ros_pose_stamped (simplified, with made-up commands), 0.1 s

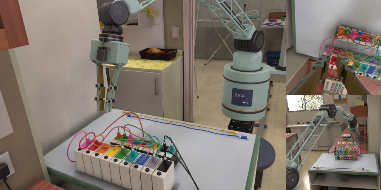R 1046 -381 228, 30 -5 -95, -8 99 -7, 20. Base. Camera 1692 170 597, -80 -47 -38, -48 87 -7
pose: {position: {x: 1.0455, y: -0.3813, z: 0.2277}, orientation: {x: -0.046, y: 0.987, z: -0.030, w: 0.152}}
gripper: {position: 0.0203}
base: {forward: 0.0000, left: 0.0000, turn_left: 0.000}

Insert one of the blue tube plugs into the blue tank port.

pose: {position: {x: 1.0159, y: -0.3879, z: 0.2283}, orientation: {x: -0.107, y: 0.987, z: -0.072, w: 0.091}}
base: {forward: 0.0001, left: 0.0000, turn_left: 0.000}
